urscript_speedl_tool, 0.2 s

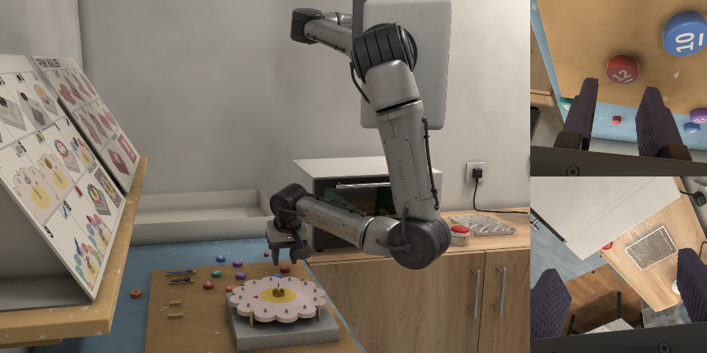R 451 54 1896, 0 100 0, 27 0 96, 94. L 44 492 1287, -7 93 35, -98 0 -19, 36. Base. Camera 542, 0 21 98, 100 1 0

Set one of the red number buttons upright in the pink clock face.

speedl(in_tool([0.000, 0.000, 0.000, 0.00, 0.00, 0.00]), a=5) # right
rq_move(0) # right
speedl(in_tool([-0.008, -0.002, -0.005, -0.02, 0.82, 0.02]), a=5) # left
rq_move(157) # left
set_base([0.000, 0.000, 0.00])
